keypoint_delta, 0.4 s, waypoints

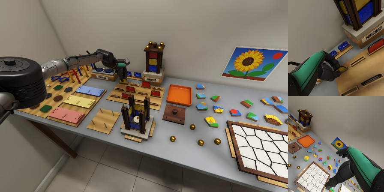R 410 43 188, 0 100 1, 16 -1 99, 96, tips 15 -12 123, 21 106 124, 4 106 125, -13 107 122, -28 104 102. L -145 416 613, 0 100 0, -29 0 -96, 7, tips 15 -36 125, 24 -59 125, 6 -58 126, -10 -40 66, -21 -39 59. Base. Head 9 33. Camera 461, -2 68 73, 100 3 0

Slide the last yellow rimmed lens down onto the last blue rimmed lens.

R500500500 L500499500502500507497500492t500494499i500507500m500504499r500500500l501500500 B500500500
